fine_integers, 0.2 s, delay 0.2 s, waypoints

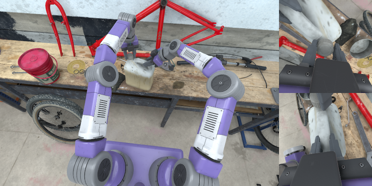R 605 29 240, 17 66 -73, 97 -24 0, 22. L 630 131 260, 0 0 -100, -39 92 0, 41. Camera 35 7 890, 48 5 -87, 11 -99 0
60516,2886,23958,-20209,-15810,-7982,2179,63012,13094,26001,-6306,30741,-37,4103

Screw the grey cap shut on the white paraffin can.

60599,2799,23960,-20159,-15856,-7929,5779,63013,13074,25828,-6133,30785,-56,6188
